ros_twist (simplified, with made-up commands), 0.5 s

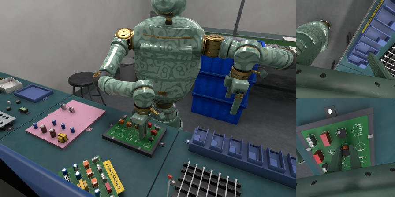R 520 -31 34, 0 0 -100, 97 -23 0, 18. L 405 311 171, -1 0 -100, 100 1 -1, 110. Base. Camera 1070 101 574, -82 -17 -54, -21 98 2

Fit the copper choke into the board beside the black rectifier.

right_twist: {linear: {x: 0.001, y: 0.000, z: -0.015}, angular: {x: 0.00, y: 0.00, z: 0.00}}
right_gripper: {position: 0.012}
left_twist: {linear: {x: 0.000, y: 0.000, z: 0.000}, angular: {x: 0.00, y: 0.00, z: 0.00}}
left_gripper: {position: 0.110}
cmd_vel: {linear: {x: 0.000, y: 0.000}, angular: {z: 0.000}}
